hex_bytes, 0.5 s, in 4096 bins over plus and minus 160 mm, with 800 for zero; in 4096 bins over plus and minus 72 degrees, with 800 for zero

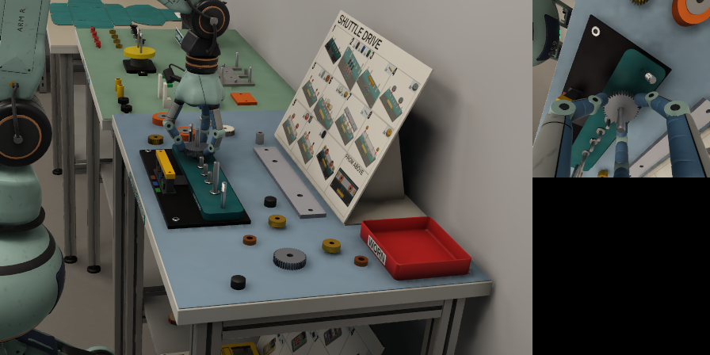R -88 590 1469, -1 100 -1, 96 1 29, 43, tips 0 -29 146, 25 15 146, -25 16 146. Base. Camera 639, 3 40 91, 100 -8 0

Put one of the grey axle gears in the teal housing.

801807867800800800CA180073384B90C8878746F189D873800800800
